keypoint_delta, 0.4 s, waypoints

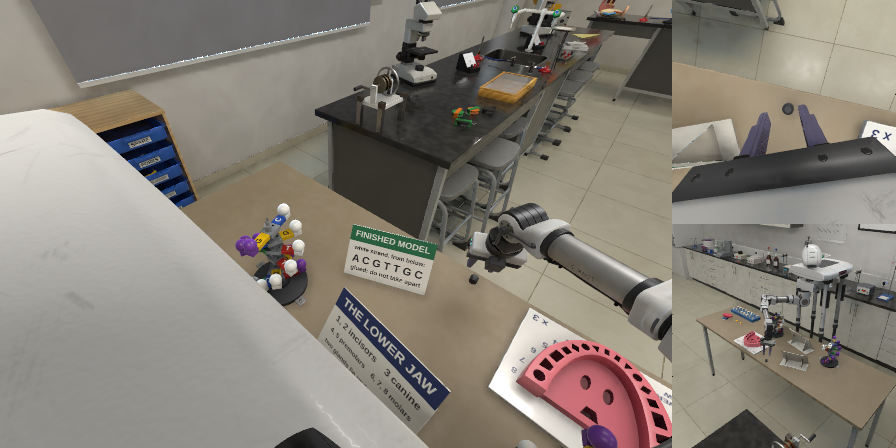R 368 585 476, 8 94 33, 95 2 -31, 40. Base. Head 44 43. Camera 661, 0 68 73, 100 0 0

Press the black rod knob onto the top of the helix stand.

R501510502502500500502500500 B500500500 E498500
